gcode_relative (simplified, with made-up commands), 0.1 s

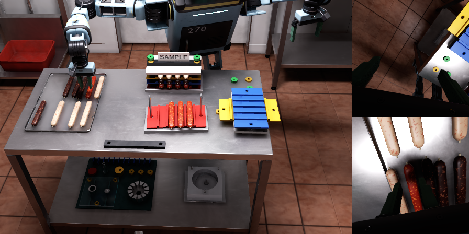R 268 -634 72, -1 0 -100, -28 -96 0, 32. L 453 343 292, 1 0 -100, 7 -100 0, 110. Base. Camera 1788 -500 1228, -71 14 -69, 22 98 -3

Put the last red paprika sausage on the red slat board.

T1 G91 G1 X-1.7 Y0.9 Z-4.4
